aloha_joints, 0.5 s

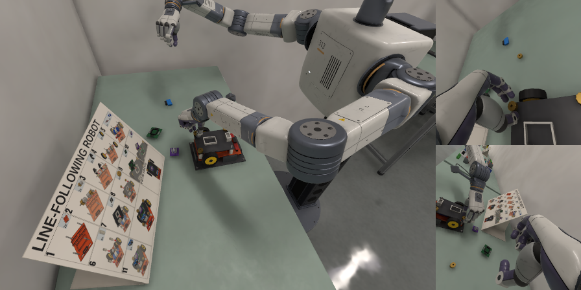R joints 64 57 -37 78 115 -82 -51, 589 -320 288, 12 32 -94, 35 87 34, 27, tips 17 18 106, 16 76 107, 6 44 74, -10 40 66, -22 39 59. L joints 89 22 -104 90 89 -39 0, 556 -43 86, 0 0 -100, -39 92 0, 25, tips 15 -27 124, 23 -67 125, 7 -67 125, -10 -40 66, -21 -39 60. Torso joints 721. Base. Camera 646 549 657, -20 -65 -73, -97 25 4
[1.553, 0.392, -1.814, 1.565, 1.546, -0.676, 0.006, 0.26, 0.015, -0.027, 0.124, 0.023, -0.067, 0.125, 0.007, -0.067, 0.125, -0.010, -0.040, 0.066, -0.021, -0.039, 0.060, 1.125, 1.003, -0.651, 1.355, 2.011, -1.425, -0.899, 0.28, 0.017, 0.018, 0.106, 0.016, 0.076, 0.107, 0.006, 0.044, 0.074, -0.010, 0.040, 0.066, -0.022, 0.039, 0.059, 0.721, 0.000, 0.000, 0.000]

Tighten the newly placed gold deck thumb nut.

[1.484, 0.326, -1.734, 1.729, 0.839, -1.129, 1.246, 0.26, 0.015, -0.026, 0.124, 0.023, -0.067, 0.125, 0.007, -0.067, 0.125, -0.010, -0.040, 0.066, -0.021, -0.039, 0.060, 1.126, 1.003, -0.651, 1.353, 2.011, -1.427, -0.900, 0.28, 0.017, 0.018, 0.106, 0.016, 0.076, 0.107, 0.006, 0.044, 0.074, -0.010, 0.040, 0.065, -0.021, 0.039, 0.059, 0.720, 0.000, 0.000, 0.000]
